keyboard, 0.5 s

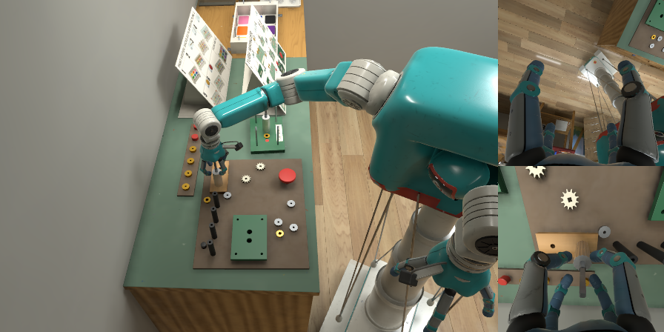R -174 1053 866, 0 100 1, -72 1 -69, 40, tips 0 -26 123, 26 0 123, 0 27 123, -27 0 123. L 276 658 264, 0 100 0, -88 0 48, 126, tips 0 73 123, 73 0 123, 0 -73 123, -73 0 123. Base. Camera 1165, -4 77 64, 100 6 0

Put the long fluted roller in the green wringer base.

R> f14 x1
